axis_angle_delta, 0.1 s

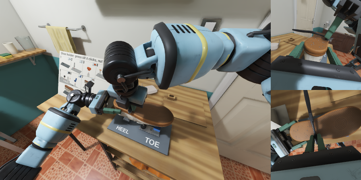R 463 -12 178, 25 -10 -96, -46 -89 -3, 12. L 516 33 140, -22 -97 -1, -97 22 -2, 76. Base. Camera 217 -7 466, 77 -7 -64, -8 -100 0

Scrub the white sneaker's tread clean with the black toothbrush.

right position: 0.1 -0.1 -0.1; rotation: 0.49 0.85 -0.16 0.2; gripper: 0.0
left position: 0.0 0.0 0.0; rotation: 0.24 0.97 0.02 0.3; gripper: 6.6
base: 0.0 0.0 0.0
